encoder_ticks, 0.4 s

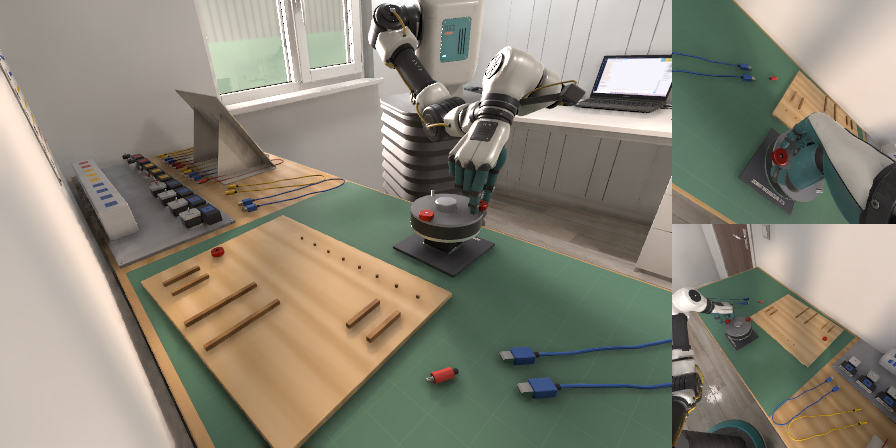R joints 43 -13 74 -41 -94 51, 604 -211 106, -1 1 -100, 58 -82 -1, 17, tips 14 24 124, 15 70 126, 7 43 69, -10 42 60, -22 40 54. Torso joints 353. Base. Camera 1103 -545 387, -87 13 -48, 19 98 -9
2542,1899,2885,1578,980,2624,17,14,24,124,15,70,126,7,43,69,-10,42,60,-22,40,54,353,0,0,2048

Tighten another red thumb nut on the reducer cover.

2483,1996,3071,1955,1028,2099,17,15,24,124,15,69,126,6,43,74,-10,41,65,-22,39,58,353,0,0,2048
